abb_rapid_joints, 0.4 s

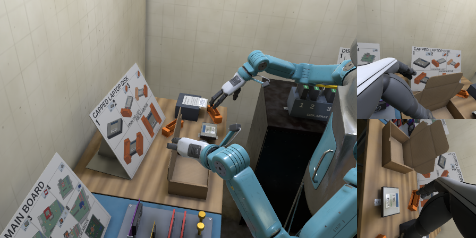R joints 42 52 -31 115 56 -73 -16, 508 -268 174, 23 -23 -95, 63 78 -3, 96, tips 15 -12 123, 21 104 125, 4 106 125. L joints 36 38 -8 115 62 -72 56, 532 192 292, 10 -77 -63, -99 -12 -1, 96, tips 15 12 123, 21 -106 124, 4 -106 125. Torso joints 324. Base. Camera 390 929 939, 20 -78 -59, -95 -30 7
T_ROB_R: MoveAbsJ [41.7,52.1,-30.8,115.1,55.9,-73.3,-16.2], vmax, fine, tool0;
T_ROB_R: g_MoveTo 96.0;
T_ROB_R: Set_thumb [15.4,-12.4,122.9];
T_ROB_R: Set_index [21.1,103.6,124.9];
T_ROB_R: Set_middle [4.4,106.4,125.4];
T_ROB_L: MoveAbsJ [36.3,38.1,-8.0,114.8,62.4,-72.3,55.8], vmax, fine, tool0;
T_ROB_L: g_MoveTo 96.0;
T_ROB_L: Set_thumb [15.2,12.0,123.1];
T_ROB_L: Set_index [21.2,-105.6,124.2];
T_ROB_L: Set_middle [4.1,-106.2,125.3];
Set_torso [324.3];
Set_base [0.0,0.0,0.0];

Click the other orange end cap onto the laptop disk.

T_ROB_R: MoveAbsJ [41.3,50.3,-32.3,115.7,49.8,-74.3,-11.2], vmax, fine, tool0;
T_ROB_R: g_MoveTo 91.8;
T_ROB_R: Set_thumb [15.4,-5.4,124.9];
T_ROB_R: Set_index [21.1,99.6,125.9];
T_ROB_R: Set_middle [4.4,101.4,125.4];
